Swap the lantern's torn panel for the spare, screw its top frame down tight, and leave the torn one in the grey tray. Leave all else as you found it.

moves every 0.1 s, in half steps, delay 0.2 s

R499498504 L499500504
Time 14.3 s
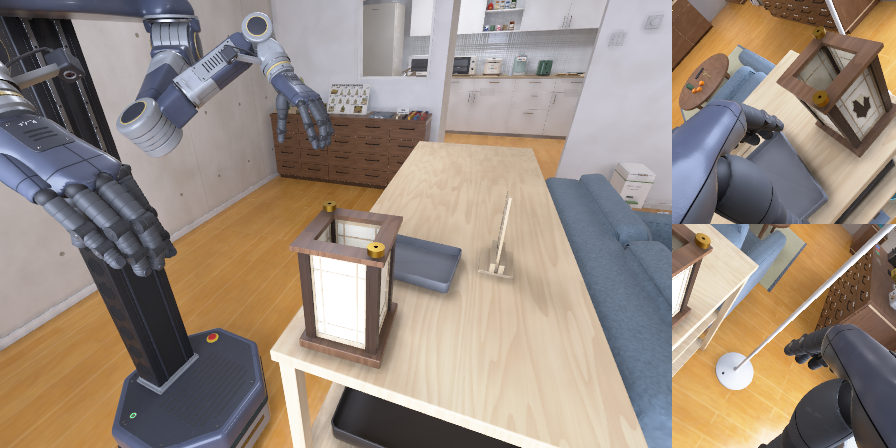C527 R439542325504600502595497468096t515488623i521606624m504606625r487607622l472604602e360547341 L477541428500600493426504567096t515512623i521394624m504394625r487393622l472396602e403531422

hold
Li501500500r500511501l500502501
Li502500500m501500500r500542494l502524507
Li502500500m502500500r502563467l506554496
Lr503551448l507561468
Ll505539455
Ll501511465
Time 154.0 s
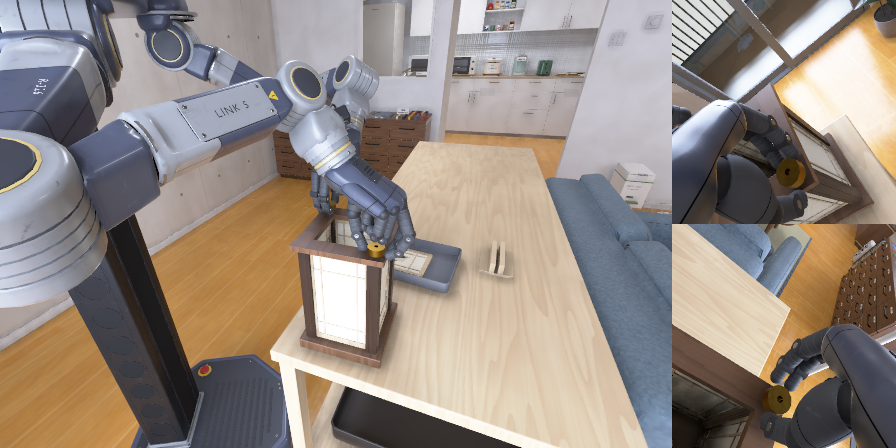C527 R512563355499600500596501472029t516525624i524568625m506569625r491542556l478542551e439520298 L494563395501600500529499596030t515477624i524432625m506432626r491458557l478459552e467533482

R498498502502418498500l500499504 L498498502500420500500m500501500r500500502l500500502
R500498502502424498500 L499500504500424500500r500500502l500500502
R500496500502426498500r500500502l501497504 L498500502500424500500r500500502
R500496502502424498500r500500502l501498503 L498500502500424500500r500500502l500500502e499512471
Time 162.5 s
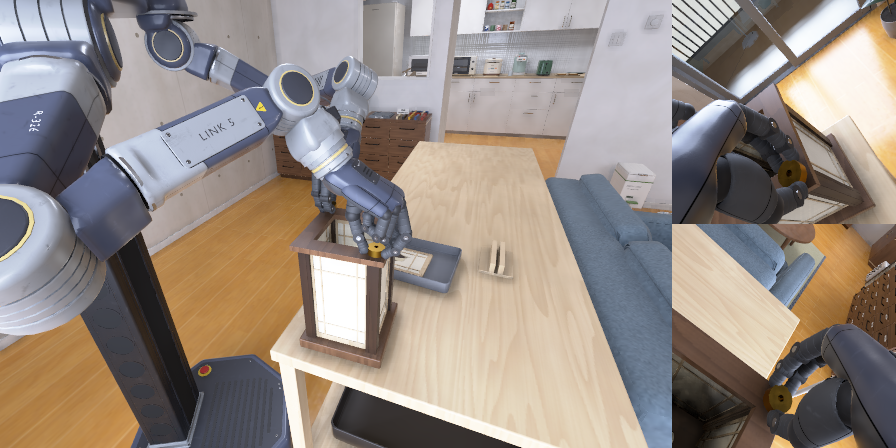C527 R511563355501600501596499471018t511530624i524562625m506563625r490542556l478541551e436531303 L494563394500600500537500593017t519470624i524437625m506438625r490457556l478458551e469530482

hold
R498498500500502502500 Lt494481494
hold
Rt509521493 L495496503
hold
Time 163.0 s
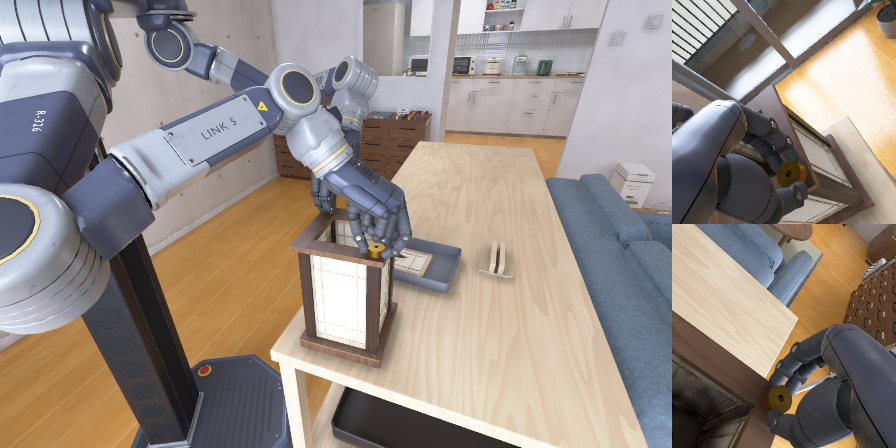C527 R511563355501600500596500471018t512530624i524562625m506563625r490543556l478541551e436531303 L494563394500600500537500593017t518470624i524438625m506438625r490457556l478458551e469530482

hold
R498498500500512500500 L496498501500514500500
R498498500500526500500 L496498501500528500500
R498498502500542500500e545506522 L498498502500542500500t495480493i498509497
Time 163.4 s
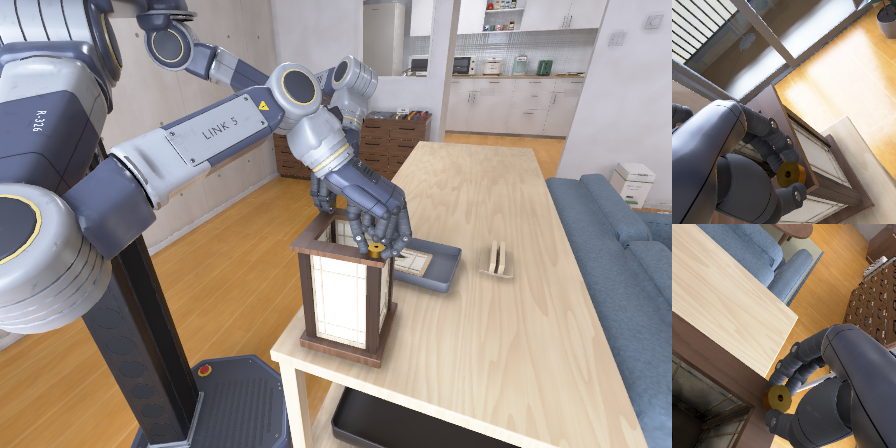C527 R511563355500600500596500470018t512530624i524562625m506563625r490543556l478541551e436531303 L494563395500600500537500593017t517470624i524438625m506438625r490457556l478458551e469530482

R498498502498552500500 L498498502500550500500
R498498500498546500500 L498498502500546500500
R498498502500534500500t510521493i498491497 L496496501500534500500t494480493i499510497
R498498502500520500500 L496498501500518500500
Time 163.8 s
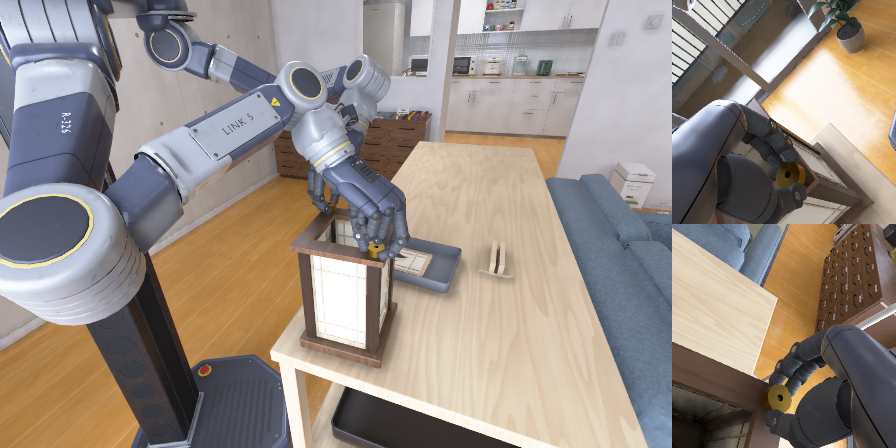C527 R511563355500600500584500446018t512530624i524562625m506563625r490543556l478541551e444533307 L493563395500600500562500579017t517470624i523438625m506438625r490457556l478458551e472526476

Rt512522493
Lt492480493i499509497
hold
Rt510517495i498493498m500492497 Lt494485495i499507498m500507497
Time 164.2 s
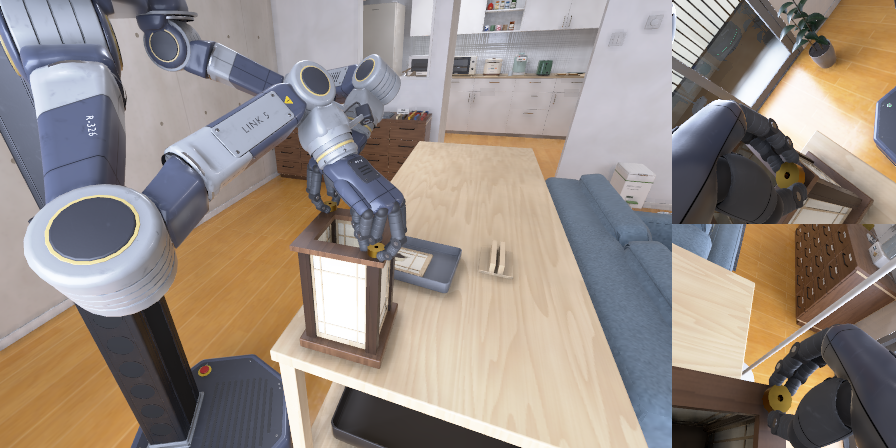C527 R511563355501600500574500433018t511530624i524562625m506563625r490543556l478541551e448535311 L493563395500600500573500569017t517470624i524438625m505438625r490457556l478458551e473524472

Rt504506499i499498499m500497499 Lt498495498i500502499m500502499
Rt500499500i500501500m500501500 Lt500501500i500499500m500499500
Rt500498500i500502500m500502500 Lt500502500i500498500m500498500
Rt501497500i500503500m500503500 Lt499503500i500496500m500496500
Rt501496500i500504500m500504500 L498498502t499503500i500495500m500495500
Rt503489500i500511500m500510500r500498503l500499501 Lt498510500i500489500m500489500r500502504l500501501
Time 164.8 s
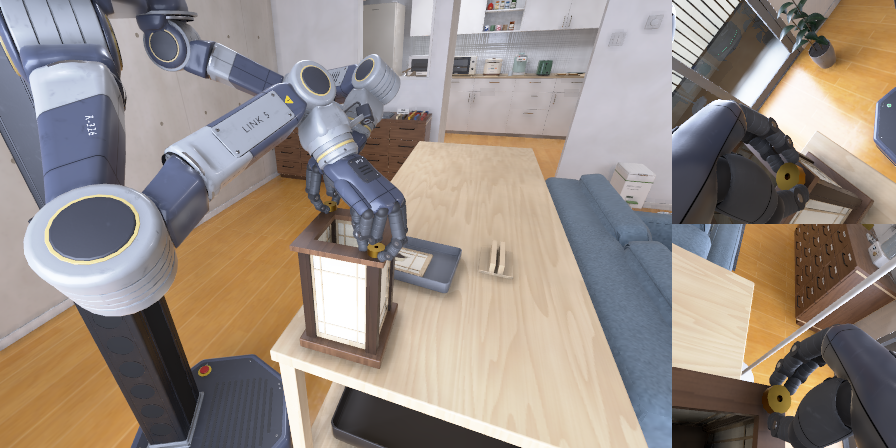C527 R511563354501600500574500433022t510528624i524564625m506565625r490543556l478541551e448535311 L493563395500600500573500568021t519473624i524437625m505437625r490457556l478458551e473524472

Rt503491500m500509500r500499503l501498505 Lt497509500m501490500r500501504l501502505
Rt503494500r500498507l500499504 Lt498506500i500493500r500502507l500501504
Rt502499500r500500504l500499503 Lt498501500l500501503
Rr500500502l500500502 Lr500500503l500500502
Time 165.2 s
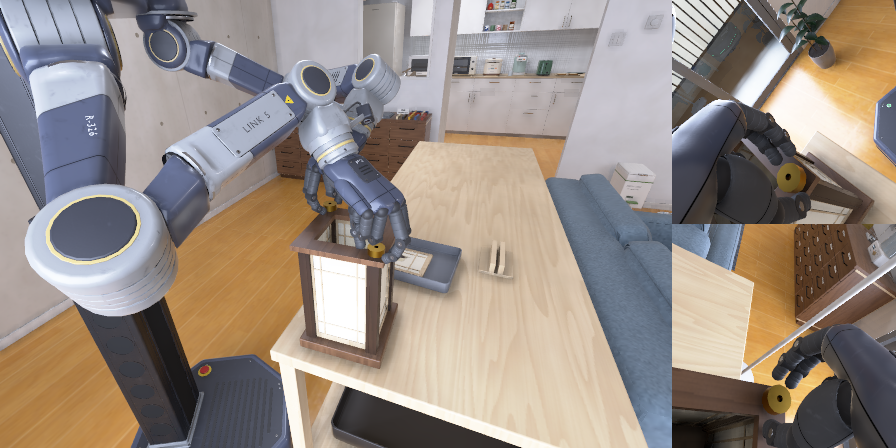C527 R511563354501600500574500433040t512519624i524573625m506573625r490542558l478540553e448535311 L493563394500600500573500568039t517481625i524427625m506427625r490459559l478460553e473524472

Rr500500502 Lr500500502
R498494502t501500500l501500502 L497494504r500500502l500500502
R496472499r500500502 L497474504498500498500r500500502e507484507
R493446495499500494500r500500502l501500502 L494452509497498495500r500500502l500500502
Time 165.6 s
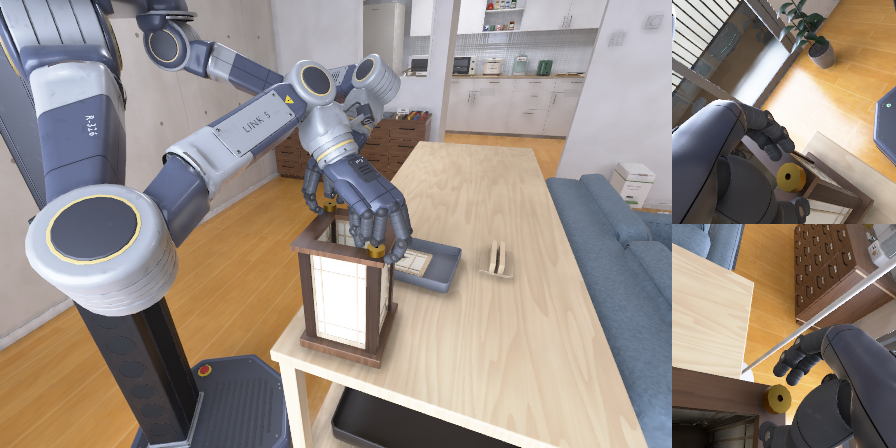C527 R511563354500600500574500433043t514518624i524575625m506576625r490541563l478540557e448535311 L493563395500600500573500568043t515482625i524425625m506424625r490459564l478460557e473524472

R482436478498500477500e476482475 L481444527488492490500
R471436460497500463500r500499501e436490462 L467446547477488482500l501500501
R462440452494500454500r500499501e406500460 L457448559472484475500
R462442452495500452500e388504465 L454452563471482472500l501501501
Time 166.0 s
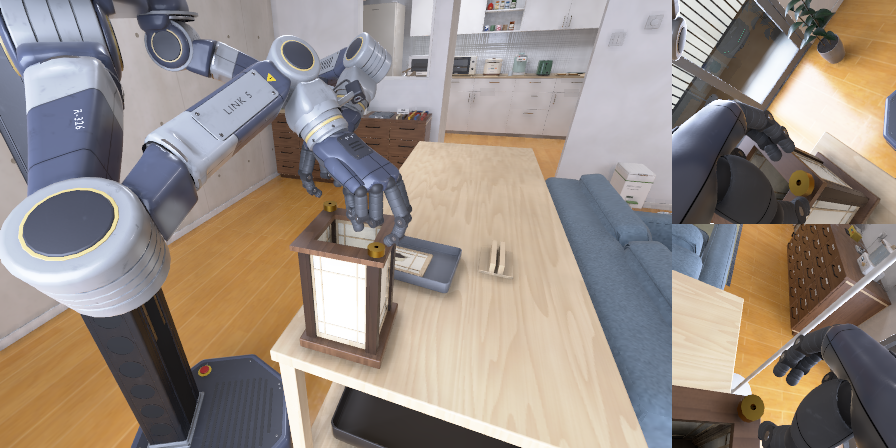C527 R510552351512599499574491433043t515518624i524575625m506576625r490541565l479539559e447532308 L492553398506600493570500571043t515482625i524425625m506424625r490459566l478460559e473523478

R466448455496500455500e380500476 L454454563469482472500
R473458460497500463500 L457456559471482472500
R484476477498500477500 L462460552474484477500
L468468543479488482500
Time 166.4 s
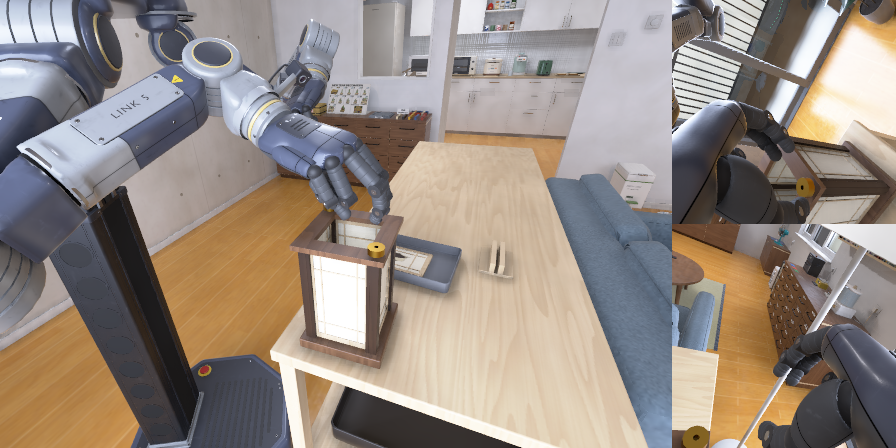C527 R504540340544590496566465434043t515518624i524575625m506576625r490540566l479539559e423532300 L483543410529592474560503580043t515482625i524425625m506424625r490460566l479461560e461533500

L481482525488494488500
hold
hold
hold
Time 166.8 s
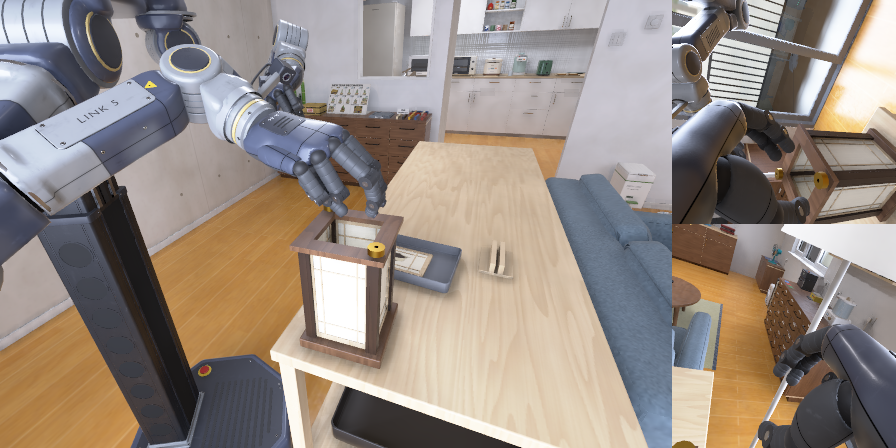C527 R503538338550586496563460434043t515518624i524575625m506576625r490540566l479540559e414532300 L478537417543583465555507583043t515482625i524425625m506424625r490460566l479461560e447542508

hold
hold
R495496503
R495496503
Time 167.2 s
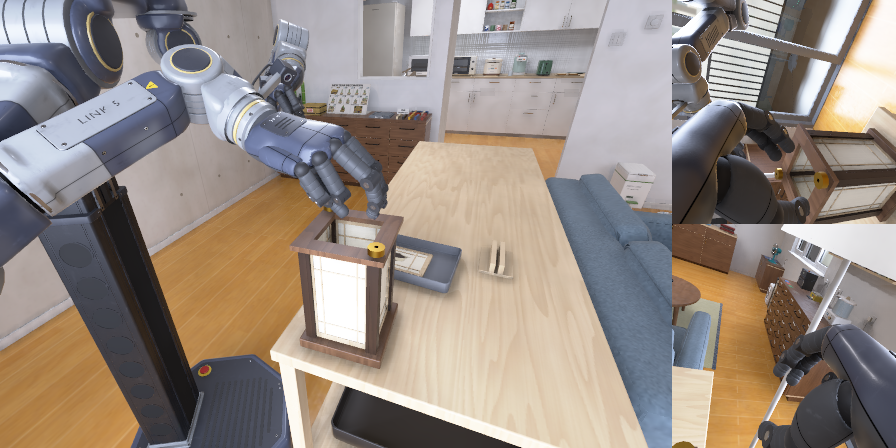C527 R503538338550587496563460434043t515518624i524575625m506576625r490540566l479540559e414532300 L478537417543584466555506583043t515482625i524425625m506424625r490460566l479461560e447542508

R496498501
hold
hold
hold
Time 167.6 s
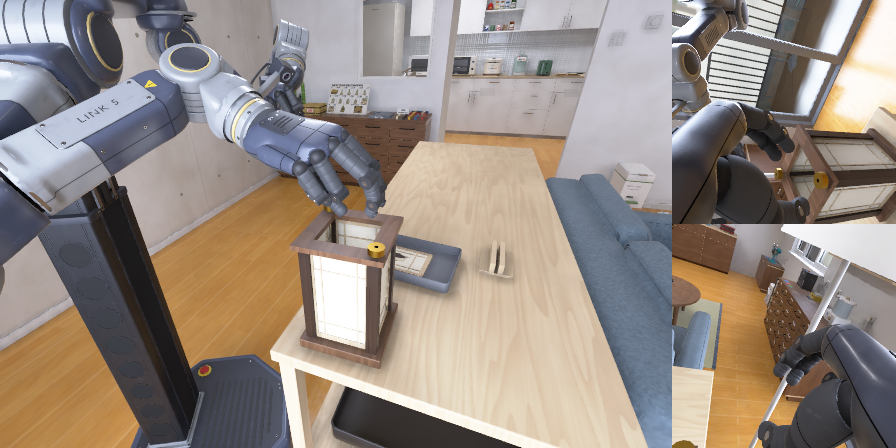C527 R503538338550587496563460434043t515518624i524575625m506576625r490540566l479540559e414532300 L478537417542584466555506583043t515482625i524425625m506424625r490460566l479461560e447541508

hold
hold
hold
hold
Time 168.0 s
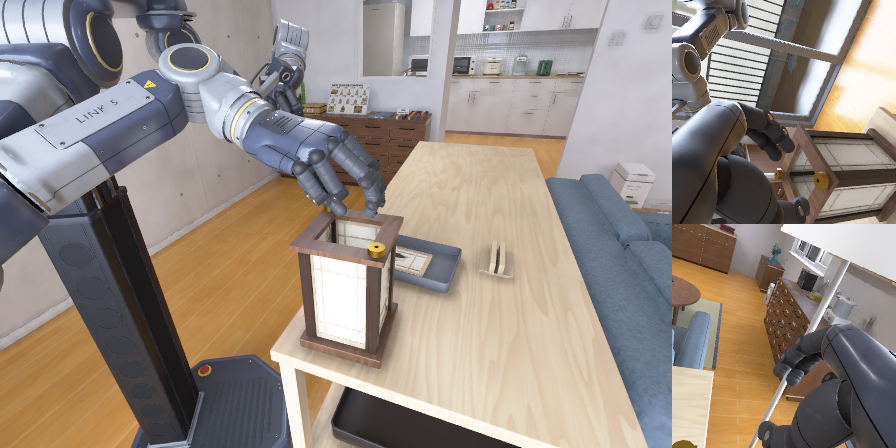C527 R503538338550587496563460434043t515518624i524575625m506576625r490540566l479540559e414532300 L478537417542584466555506583043t515482625i524425625m506424625r490460566l479461560e447541508

hold
hold
hold
hold
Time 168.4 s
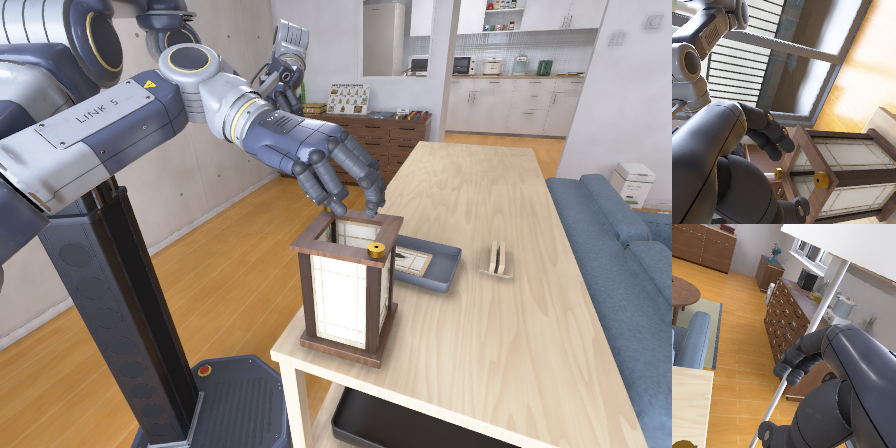C527 R503538338550587496563460434043t515518624i524575625m506576625r490540566l479540559e414532300 L478537417542584466555506583043t515482625i524425625m506424625r490460566l479461560e447541508

done
